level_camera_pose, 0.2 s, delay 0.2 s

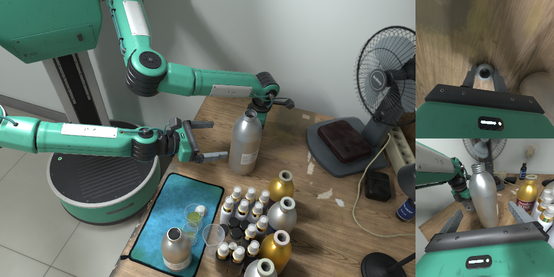R 38 685 583, 92 24 30, 31 0 -95, 110. L 193 833 750, 1 100 0, -27 0 -96, 38. Camera 851, 2 76 65, 100 -2 0
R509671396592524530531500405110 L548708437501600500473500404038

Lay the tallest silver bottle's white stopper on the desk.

L548708437500600500473500404060
